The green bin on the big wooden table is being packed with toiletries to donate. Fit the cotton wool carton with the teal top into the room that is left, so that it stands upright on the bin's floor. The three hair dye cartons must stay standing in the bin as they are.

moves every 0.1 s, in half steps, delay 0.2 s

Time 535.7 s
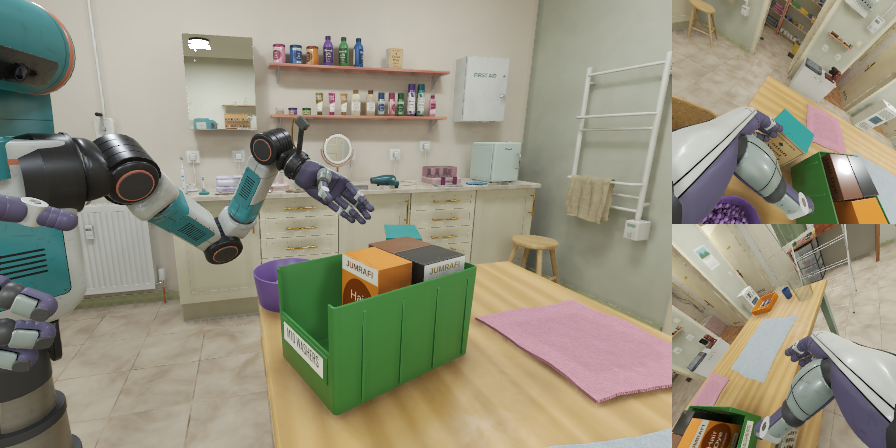C513 R456521307574541553545528415093t515490622i521603619m504605623r487605619l472601598e362548262 L510534429541546421425467442093t515510622i521397619m504395623r487394619l472398598e427568482

hold
Lm500501500
Li498500500m500515501r500508502l500502501
Li496500500m500539494r500536501l501519507
Li495500500m501558477r501558485l504543503
Lm502551466r503561464l509560482
Lm502530470r504539462l509549468
Li499500500r503516472l507526470
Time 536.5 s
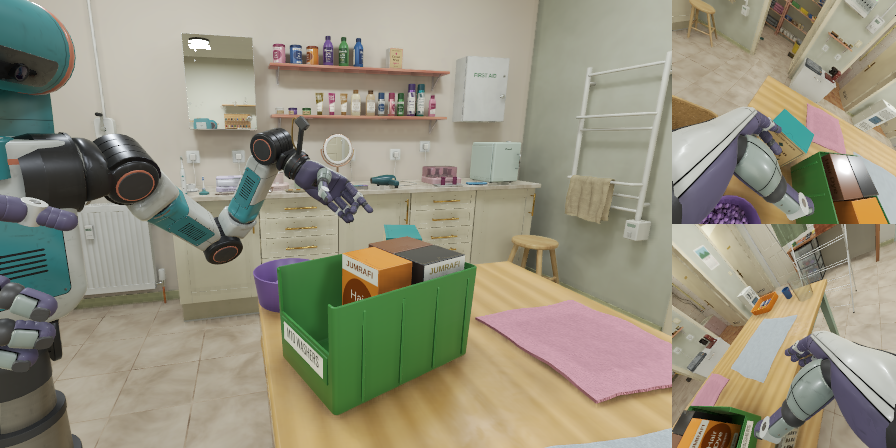C513 R456521307574541553545528415093t515490622i521603619m504605623r487605619l472601598e362548262 L510534429541546421425467442070t515510622i517397619m505452604r488452607l475441602e427568482

Lm501503493l503508483
Lr500501495
L506498500502502499500t500496500i500503501r500501497
L518496499506506498500t500494501i500505501r500501497l501500498
L527494499512512499500t500485502i500514503m500502496r500501496l501500497
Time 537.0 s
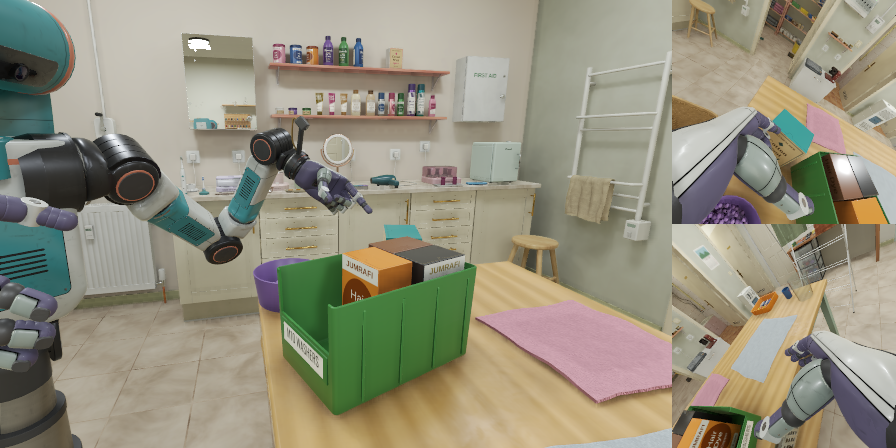C513 R456521307574541553545528415093t515490622i521603619m504605623r487605619l472601598e362548262 L510534429540546421425467443063t515509622i516397619m507463587r491468579l481468571e427567482

L529490498518518499500t500499500i500501500m499500500r500500499l501500500
R498498501 L529486498522522498500t500495501i500502501m499500500r500500499l501500500
L529484498524526497500t500487500i500511502m500501497r500501496l501500497
L527484499524526497500t500497500i500501500m501500500r500500499l501500500
L527484499524526497500t500508498i500493498m500499502r500500501l500499502
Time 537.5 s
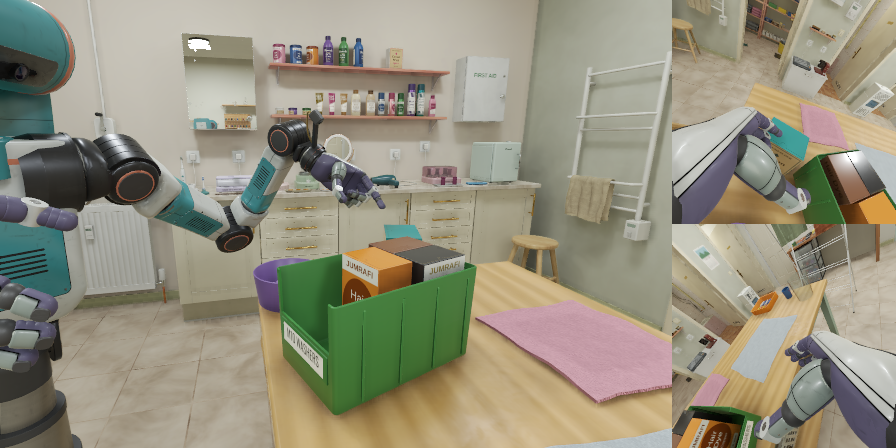C513 R456521307574541553545528415093t515490622i521603619m504605623r487605619l472601598e362548262 L518531429525561425414479454041t515494624i516410622m506465584r491469576l482468568e436558485

L529484498526526497500m500499503l500499502
L530486498526526497500l500499502
L530490496526526497500
L528494496524526497500t500501500
L528500496524526497500
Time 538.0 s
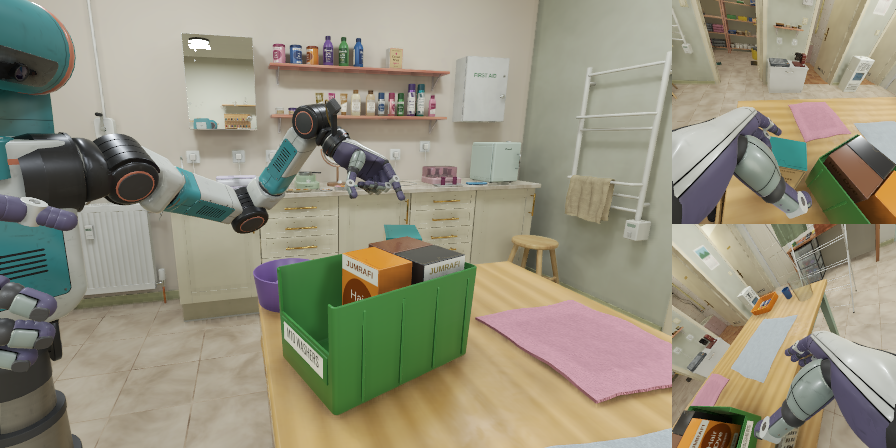C513 R456521307574541553545528415093t515490622i521603619m504605623r487605619l472601598e361548262 L526529428509578438404491474058t515505622i516400619m506464587r491469578l482467570e446546487

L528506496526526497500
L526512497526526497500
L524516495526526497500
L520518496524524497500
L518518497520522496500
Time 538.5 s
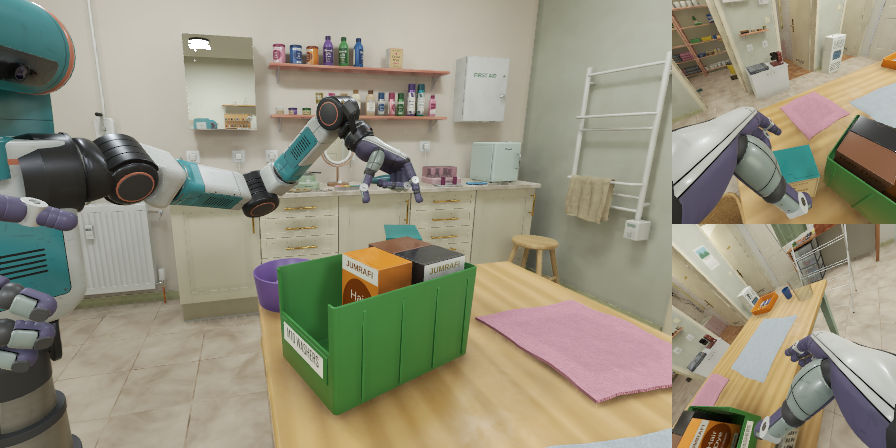C513 R456521307574541553545528415093t515490622i521603619m504605623r487605619l472601598e361548262 L533532428499590456400496496058t515506622i516400619m506464587r491469578l482467570e453536486

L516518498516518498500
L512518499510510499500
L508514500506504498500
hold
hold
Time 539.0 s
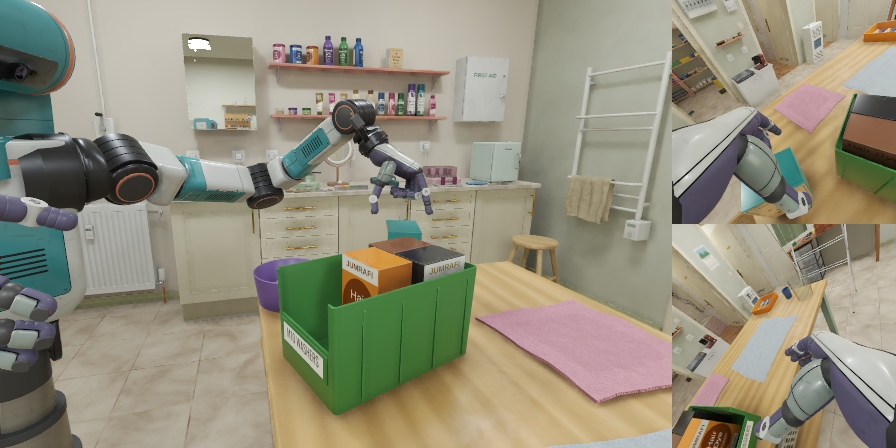C513 R456521307574541553545528415093t515490622i521603619m504605623r487605619l472601598e362548262 L536537428495595469400498509058t515506622i516400619m506464587r491469578l482467570e455532486

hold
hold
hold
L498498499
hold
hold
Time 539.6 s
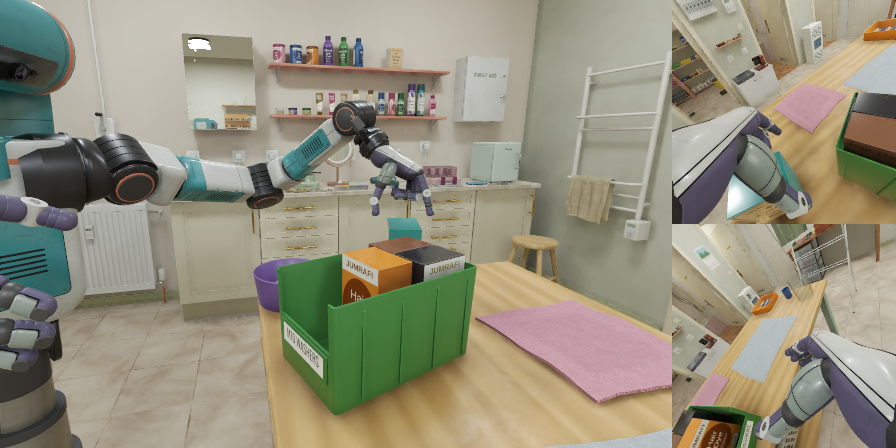C513 R456521307574541553545528415093t515490622i521603619m504605623r487605619l472601598e362548262 L536537428495595469400498509058t515506622i516400619m506464587r491469578l482467570e455533486

L501498502
L502496514
L505494526
L510494541e495500504
L510494551500502500500e495500504
L512500555e491504505
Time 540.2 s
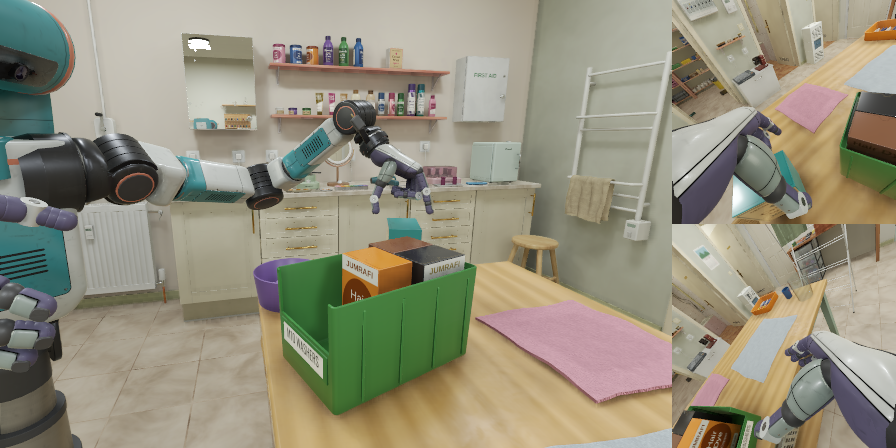C513 R456521307574541553545528415093t515490622i521603619m504605623r487605619l472601598e362548262 L537536431495595468400498509058t515506622i516400619m506464587r491469578l482467570e455533486

L510510551e492510502
L508530535e488516503
L503546518t500499500i500498500
L500548506i500501500
L500542500500502500500t500495501r500500499l501500500
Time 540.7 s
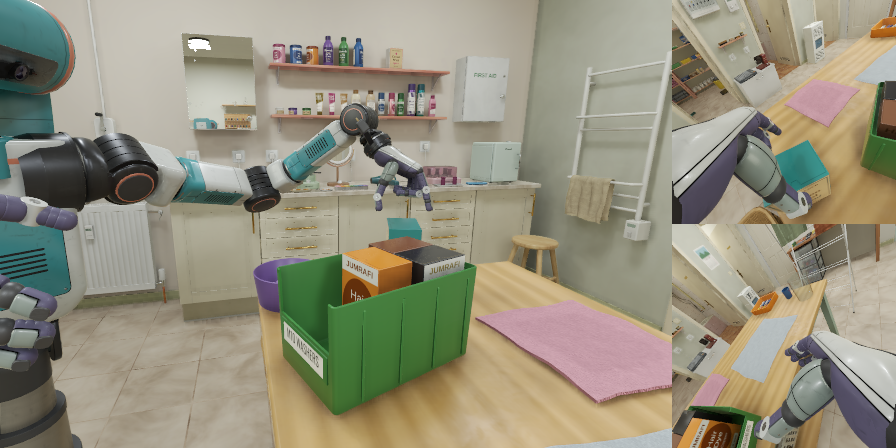C513 R456521307574541553545528415093t515490622i521603619m504605623r487605619l472601598e361548262 L540540444495595468401498510059t515506622i516400619m506464587r491469578l482467570e451536487

L500530500t500499500i500499500r500499500
L500522500t500497500i500500501r500499500
Lr499500500l500500501
L498502501i500503501r500501500
Lt500498500i500504501
